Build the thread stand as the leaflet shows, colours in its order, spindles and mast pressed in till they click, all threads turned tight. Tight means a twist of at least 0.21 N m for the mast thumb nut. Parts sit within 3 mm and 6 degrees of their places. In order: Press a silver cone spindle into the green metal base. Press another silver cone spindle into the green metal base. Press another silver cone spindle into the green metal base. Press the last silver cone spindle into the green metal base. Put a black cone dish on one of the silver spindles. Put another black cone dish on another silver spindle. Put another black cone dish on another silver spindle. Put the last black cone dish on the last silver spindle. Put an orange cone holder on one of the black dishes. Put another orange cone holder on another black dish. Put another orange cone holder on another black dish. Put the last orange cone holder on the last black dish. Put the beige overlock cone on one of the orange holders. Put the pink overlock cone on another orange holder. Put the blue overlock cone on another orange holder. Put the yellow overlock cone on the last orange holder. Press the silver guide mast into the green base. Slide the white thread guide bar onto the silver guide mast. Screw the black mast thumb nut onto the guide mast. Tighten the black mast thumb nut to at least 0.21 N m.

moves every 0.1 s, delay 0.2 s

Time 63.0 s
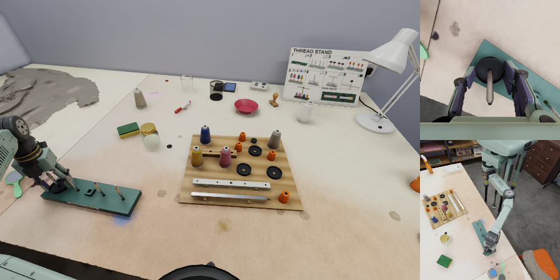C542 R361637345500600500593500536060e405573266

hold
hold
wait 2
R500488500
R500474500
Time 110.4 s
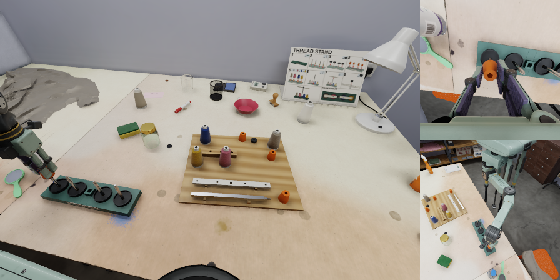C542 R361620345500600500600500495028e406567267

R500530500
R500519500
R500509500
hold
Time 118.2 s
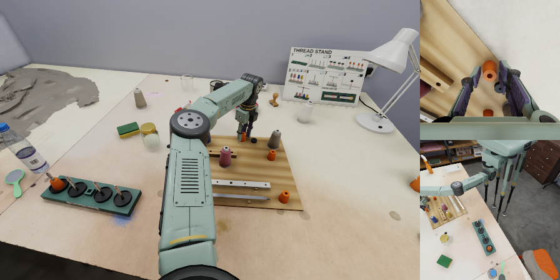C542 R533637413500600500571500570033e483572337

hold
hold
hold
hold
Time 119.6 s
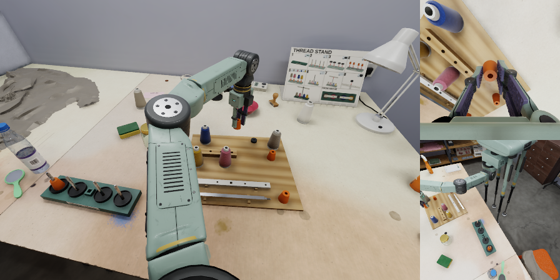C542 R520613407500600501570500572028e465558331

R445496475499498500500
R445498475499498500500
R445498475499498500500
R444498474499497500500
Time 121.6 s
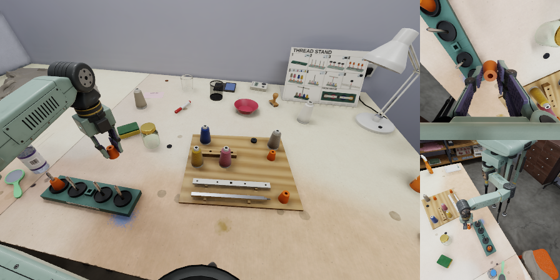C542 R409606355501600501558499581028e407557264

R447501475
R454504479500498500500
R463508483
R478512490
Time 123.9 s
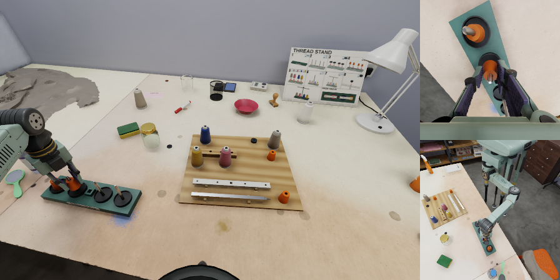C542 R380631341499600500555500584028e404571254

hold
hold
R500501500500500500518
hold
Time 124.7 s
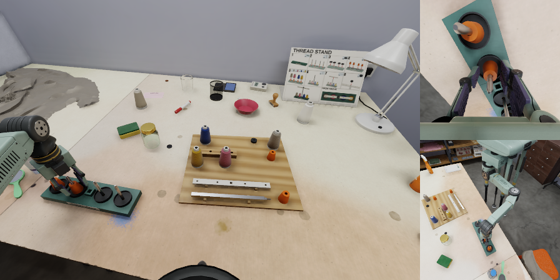C542 R380633341499600500555500584046e404572254

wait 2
R500488500
R500476500
R501466500
R504464500
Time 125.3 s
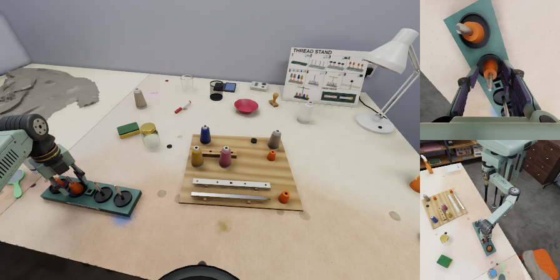C542 R380629341499600500555500584046e404570254

R517469499
R532475499
R546484498
R554490499
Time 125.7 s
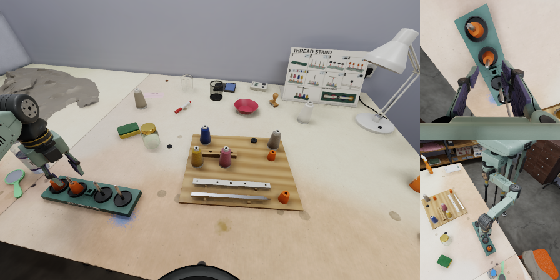C542 R386616341499600500555500584046e405563252

R558496498
R558499498
R558500498
R560500499
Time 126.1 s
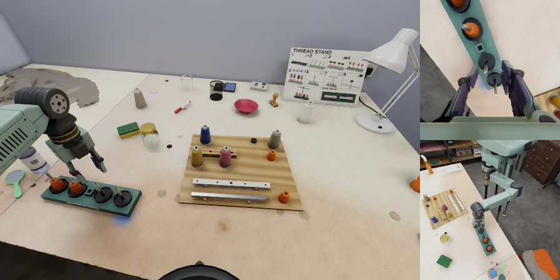C542 R408614340498600501555500584046e405560250

R560500498
R557500498e502497514
R559500498e502498517
R559500499
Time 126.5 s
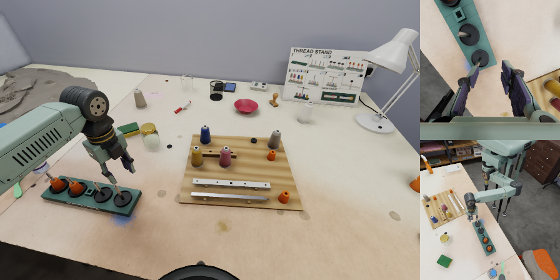C542 R433613340498600500555501584046e406557253

R557500499
R558501498
R559500498
R559500498
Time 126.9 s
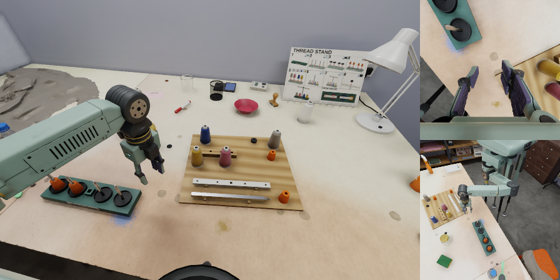C542 R456613339499600500555501584046e408554263

R559500498
R559500498e516493540
R557500498
R557500498
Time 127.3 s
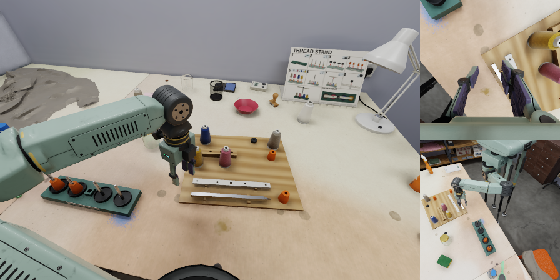C542 R480613338498600500555501584046e413550278

R558500498
R558500499e529496544
R557500499e530510547
R559500498e535512548
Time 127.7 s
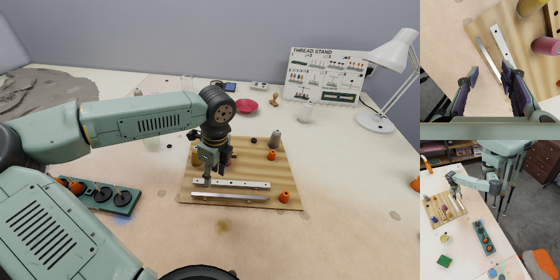C542 R504613338498600500555501584046e424546296

R557500498500500499500
R558500498
R558502498
R558503498
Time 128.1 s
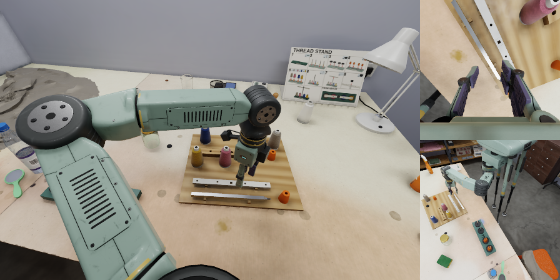C542 R528613337499600500555501584046e441547314

R556507498e548501528
R553512498e547506525
R541521499
R531527499
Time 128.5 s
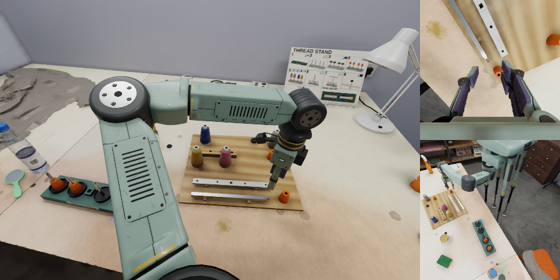C542 R550616336499600500555501584046e461547326

R517526500
R505520500
R500511500
hold
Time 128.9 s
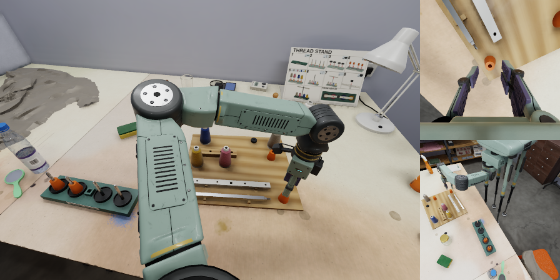C542 R559626336499600500555500584046e470551331

hold
hold
hold
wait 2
R500506500
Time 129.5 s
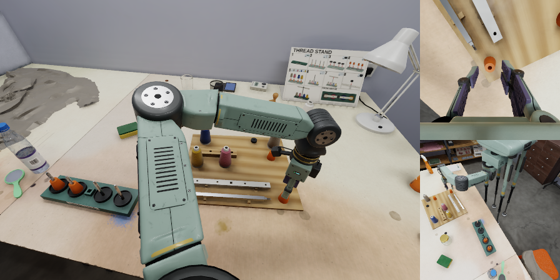C542 R559627336500600500555500584046e470552331

R501513500
R501519499
R501521499500500500490
R500518500
R500512500
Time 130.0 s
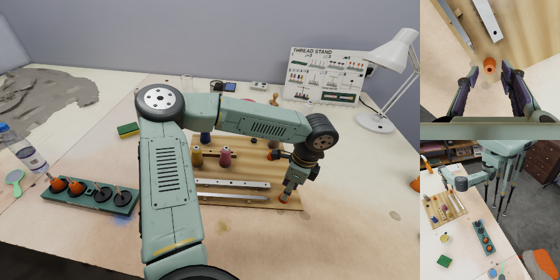C542 R559633336500600500555500584046e471555332

R500506500
hold
hold
R500500500500500500464
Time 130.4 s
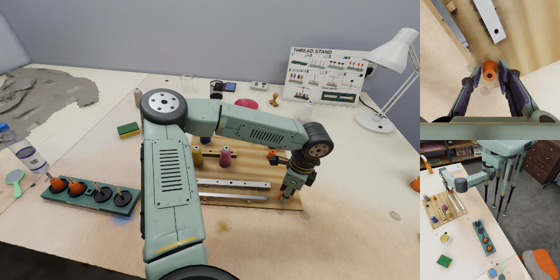C542 R559637336500600500555500584036e471557333

hold
hold
hold
hold
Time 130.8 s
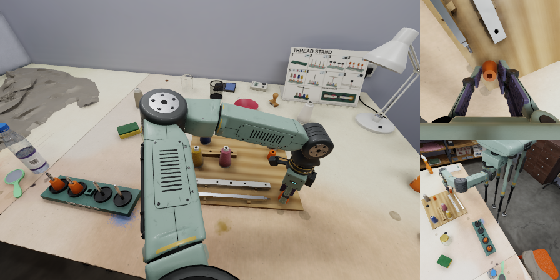C542 R559637336500600500555500584029e471557333

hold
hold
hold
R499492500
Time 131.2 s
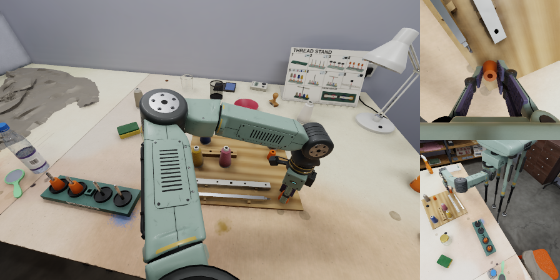C542 R559637336500600500555500584028e471557333

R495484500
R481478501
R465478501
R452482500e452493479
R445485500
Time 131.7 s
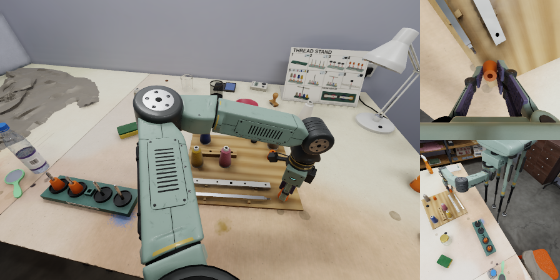C542 R554631336500600501555500584028e463552329

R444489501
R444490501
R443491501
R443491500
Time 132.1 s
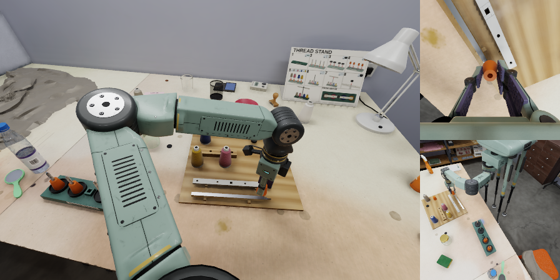C542 R533625336500600501555499584029e442550317

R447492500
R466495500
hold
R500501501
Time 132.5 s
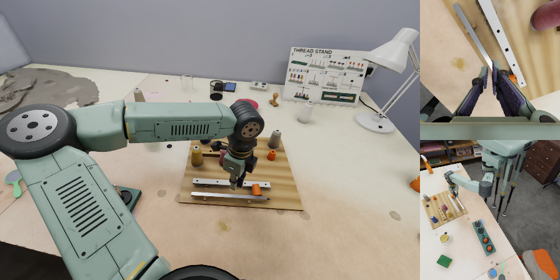C542 R510621336500600501555499584000e426550301

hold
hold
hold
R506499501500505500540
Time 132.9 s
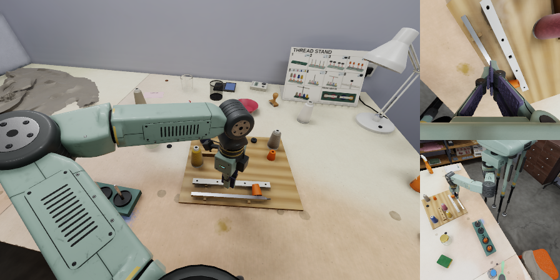C542 R509621336500600500555500584000e427550301

R513499503501512501540
R522498506501520501540
R529497508501526502539
R533496509502529501500
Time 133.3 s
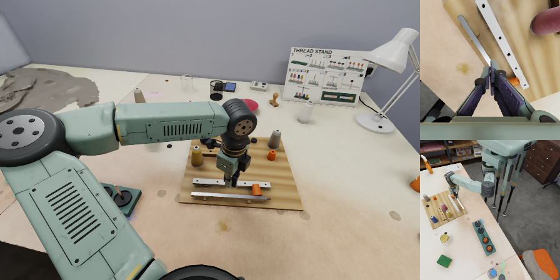C542 R513621337499600501564500577007e431550306

R534497508503530501500
R533498508503529501500
R530500508502526501500
R524505506502521500500
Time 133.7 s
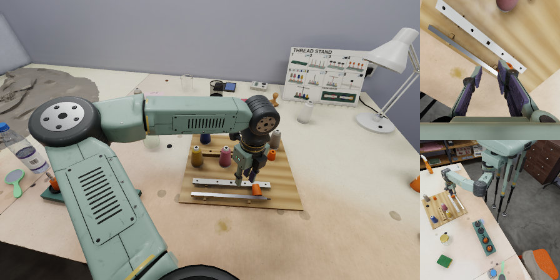C542 R526619341498600504589500545041e442550316

R517510505501516500500
R509513502501509500500
R503513501
R500508500
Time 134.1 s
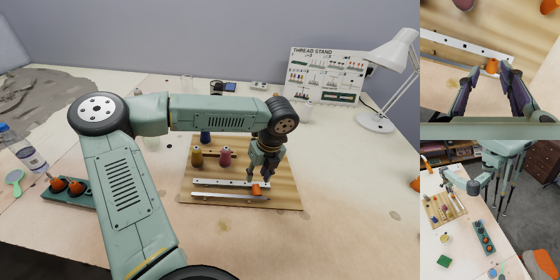C542 R535622343498600506598501519042e448553322

R500503500
hold
hold
hold
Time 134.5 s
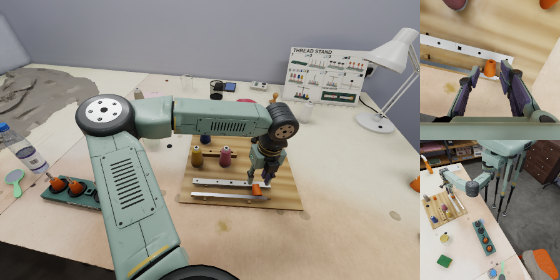C542 R535625343499600507598500518042e448554322

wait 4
R500507499
R500514499
R501521499
R501524499500499500500e499514504
R501521500e500514504
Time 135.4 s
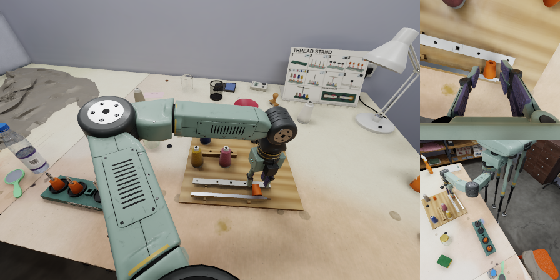C542 R535629343498600507598500518042e448556323

R500514500
R500506500
hold
hold
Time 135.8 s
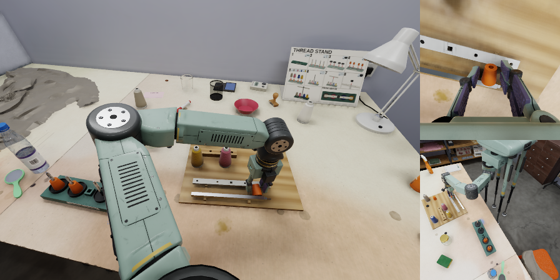C542 R536636343498600507598500519042e449560324

R500500500500500500460
R500500500500500500460
R500500500500500500460
R500500500500500500461
hold
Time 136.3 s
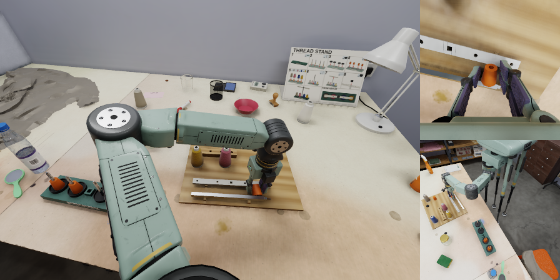C542 R536636343499600507598500519032e449560324

hold
hold
hold
Re499506501
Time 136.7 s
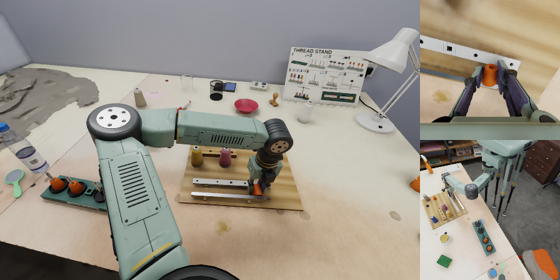C542 R536636343498600507598500519029e449560324

Re496515501
Re497521502
R500500500e497524502
R500491500e498514501
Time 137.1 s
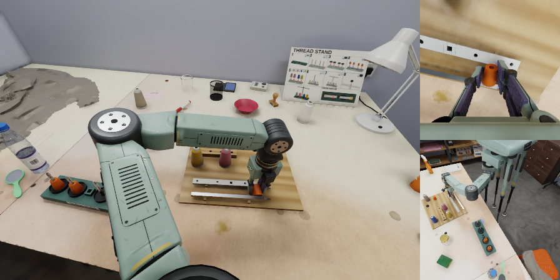C542 R536636343499600507598500519029e448565324

R500480500e498499499
R494471501501501500500
R486470502503501500500
R472474503506502500500
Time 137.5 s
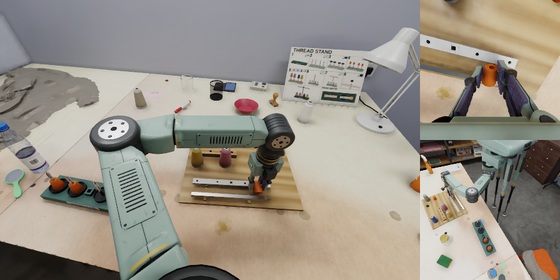C542 R535629343499600508598500518029e446566324

R459479504510503501500
R449483505512504501500
R447483505513504500500
R446482505513504500500
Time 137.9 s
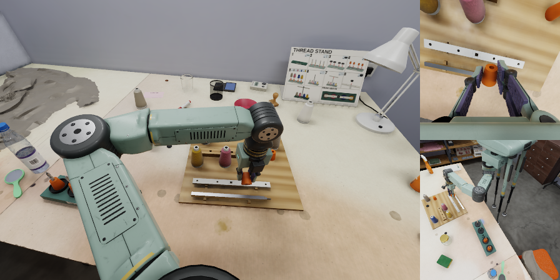C542 R520620344499598520599498514029e432561312

R445482504513504501500
R445482504514504500500
R446483504514504500500
R446484503514504499500e469524426
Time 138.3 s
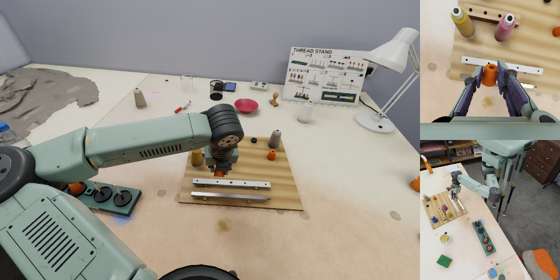C542 R497612346501592539600496508029e414562287

R445485502514504499500e476530423
R443486501515504499500e483538419
R444488500515504499500
R444490499516504498500
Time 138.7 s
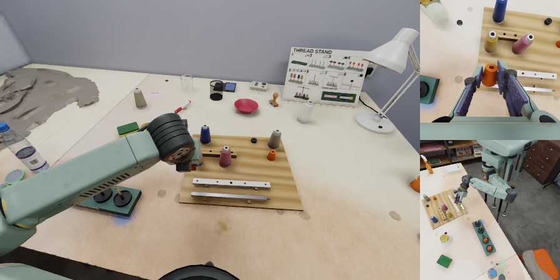C542 R475606347505583556600493500029e404574256

R444492498516504498500
R444495496516504498500
R444497494515504497500
R444499492515503497500
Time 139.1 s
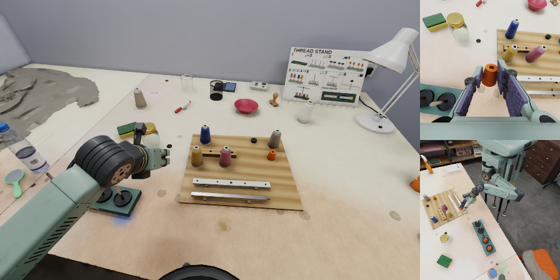C542 R451603346511568573599491493029e408594225

R442501491516503497500
R444503489515503497500
R445504488515504496500
R447505487514503496500
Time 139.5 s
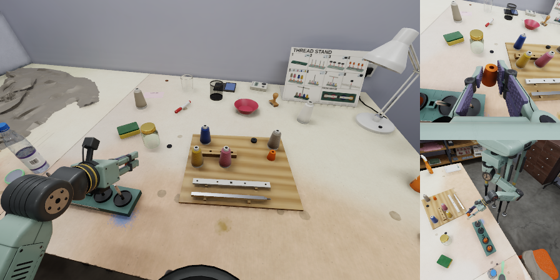C542 R428603342518550585598489486029e420613209

R447506486514503496500
R458509488511502497500
R469512491509502498500
R482515495505501499500
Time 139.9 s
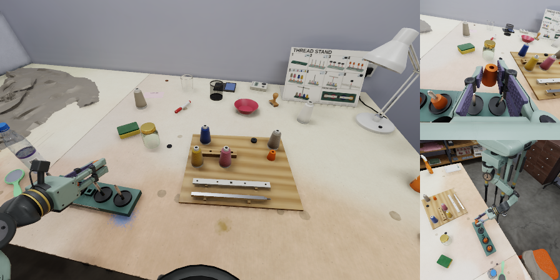C542 R408605336525531592597486479029e429627208

R492517498
R499512500
hold
R500501500
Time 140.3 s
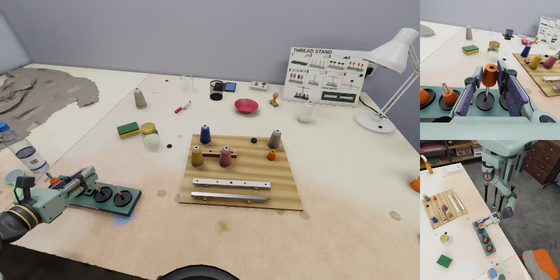C542 R403611335526527593596486477029e433633210

hold
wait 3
Re501504504
Re505513512
Re508520519
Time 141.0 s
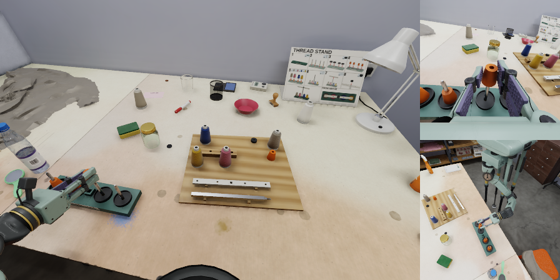C542 R403611335526527593596486477029e433633210

Re509521522
Re510520522
R500502500e509515518
R500506499499500499500e506509509
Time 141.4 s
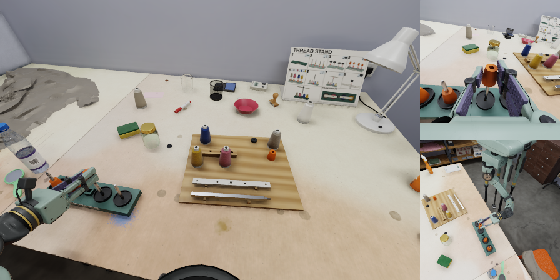C542 R403611335526527593596486477029e437641218

R500510499
R499512499
R500516500499500500500
R500523500
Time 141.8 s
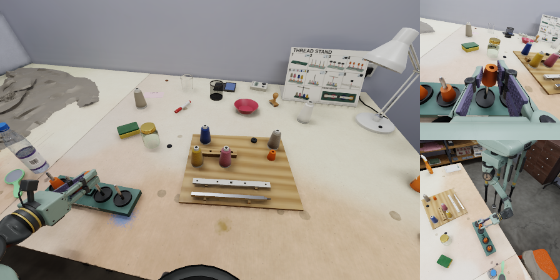C542 R403615334526527593596485477028e439645221

R500530499e518516508
R500535499e524521515
R500533499e522518514
R500525499
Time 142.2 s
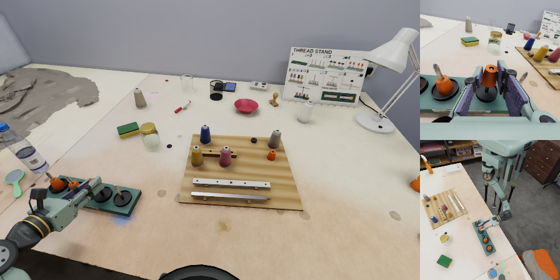C542 R403626335526527593596485478028e447651224

R500514499
hold
hold
hold
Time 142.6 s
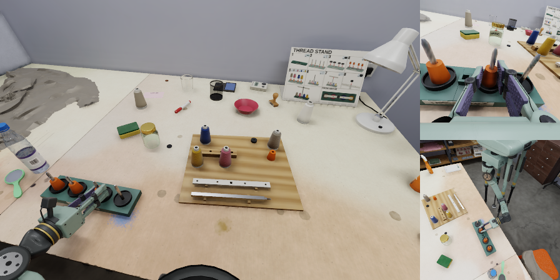C542 R403633335526528593596485478028e451654226

R500501499499500500518
hold
hold
hold
hold
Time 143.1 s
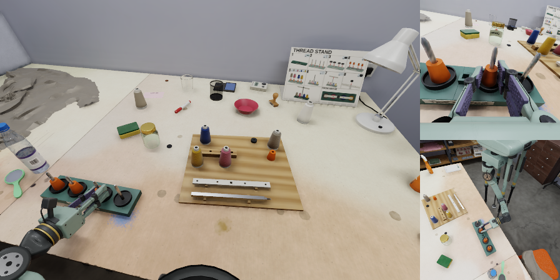C542 R403633334526528593596485478036e451654226

hold
R499498498
R498495493
R496491487
